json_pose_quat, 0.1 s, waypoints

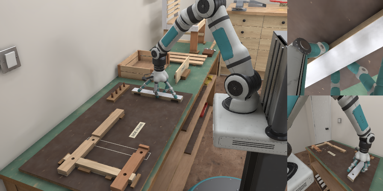R 466 -279 39, 0 0 -100, -19 -98 0, 47, tips 0 -31 148, 113 -36 129, 18 26 147, -18 26 147, -112 -37 129. Base. Camera 227 1034 743, 22 -85 -47, -97 -23 -3
{"arm": {"position": [0.466, -0.279, 0.039], "rotation": [0.002, 0.995, -0.097, 0.002], "gripper": 0.047, "thumb": [0.000, -0.031, 0.148], "index": [0.113, -0.036, 0.129], "middle": [0.018, 0.026, 0.147], "ring": [-0.018, 0.026, 0.147], "little": [-0.112, -0.037, 0.129]}, "base": [0.000, 0.000, 0.000]}

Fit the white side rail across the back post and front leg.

{"arm": {"rotation": [0.001, 0.995, -0.096, 0.002], "gripper": 0.033, "thumb": [0.000, -0.025, 0.143], "index": [0.111, -0.036, 0.130], "middle": [0.016, 0.022, 0.144], "ring": [-0.016, 0.022, 0.144]}, "base": [-0.001, -0.001, 0.000]}
